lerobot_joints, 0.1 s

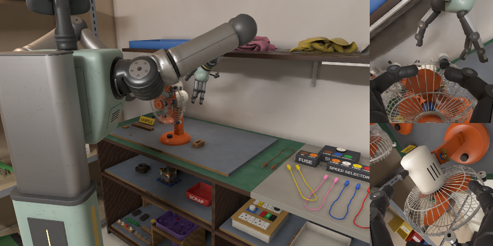R joints -40 122 36 99 -32 33 -71, 626 -283 1089, 36 56 -75, -70 -37 -61, 109, tips 0 -65 145, 23 103 129, 0 61 147, -23 102 129. L joints 120 -9 -119 118 -42 -77 -132, 527 -202 1121, 83 -56 -1, -46 -66 -60, 33, tips 0 26 129, 23 -102 129, 0 -25 131, -23 -102 129. Torso joints 711. Base. Camera -760 -526 1369, 93 19 -31, 19 -98 -2
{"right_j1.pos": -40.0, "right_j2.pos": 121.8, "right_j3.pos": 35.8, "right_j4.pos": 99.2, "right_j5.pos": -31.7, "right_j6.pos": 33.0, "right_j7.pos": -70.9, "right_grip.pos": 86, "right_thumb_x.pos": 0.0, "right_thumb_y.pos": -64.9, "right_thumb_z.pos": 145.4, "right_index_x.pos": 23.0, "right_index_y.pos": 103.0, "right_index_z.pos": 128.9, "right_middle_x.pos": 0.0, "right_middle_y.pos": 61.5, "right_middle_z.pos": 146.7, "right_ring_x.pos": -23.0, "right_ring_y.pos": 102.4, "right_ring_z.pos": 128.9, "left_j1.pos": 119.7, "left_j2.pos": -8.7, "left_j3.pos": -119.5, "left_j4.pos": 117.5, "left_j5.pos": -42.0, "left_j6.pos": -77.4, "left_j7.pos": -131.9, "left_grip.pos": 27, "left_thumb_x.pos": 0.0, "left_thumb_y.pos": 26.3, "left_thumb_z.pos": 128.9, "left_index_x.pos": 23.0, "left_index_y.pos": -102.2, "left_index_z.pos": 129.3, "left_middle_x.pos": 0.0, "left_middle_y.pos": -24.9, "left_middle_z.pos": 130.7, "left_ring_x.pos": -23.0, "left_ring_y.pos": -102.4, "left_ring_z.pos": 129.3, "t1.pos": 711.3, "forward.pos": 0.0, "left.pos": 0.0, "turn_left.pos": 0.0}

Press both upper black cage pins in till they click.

{"right_j1.pos": -34.5, "right_j2.pos": 114.7, "right_j3.pos": 37.2, "right_j4.pos": 105.2, "right_j5.pos": -38.9, "right_j6.pos": 29.4, "right_j7.pos": -53.7, "right_grip.pos": 74, "right_thumb_x.pos": 0.0, "right_thumb_y.pos": -57.9, "right_thumb_z.pos": 145.4, "right_index_x.pos": 23.0, "right_index_y.pos": 102.9, "right_index_z.pos": 128.9, "right_middle_x.pos": 0.0, "right_middle_y.pos": 50.5, "right_middle_z.pos": 146.7, "right_ring_x.pos": -23.0, "right_ring_y.pos": 101.8, "right_ring_z.pos": 129.7, "left_j1.pos": 135.3, "left_j2.pos": -7.3, "left_j3.pos": -131.1, "left_j4.pos": 122.6, "left_j5.pos": -13.5, "left_j6.pos": -65.6, "left_j7.pos": -127.1, "left_grip.pos": 32, "left_thumb_x.pos": 0.0, "left_thumb_y.pos": 30.1, "left_thumb_z.pos": 128.8, "left_index_x.pos": 23.0, "left_index_y.pos": -102.4, "left_index_z.pos": 129.1, "left_middle_x.pos": 0.0, "left_middle_y.pos": -28.4, "left_middle_z.pos": 130.6, "left_ring_x.pos": -23.0, "left_ring_y.pos": -102.4, "left_ring_z.pos": 129.4, "t1.pos": 710.3, "forward.pos": 0.1, "left.pos": 0.1, "turn_left.pos": 0.0}
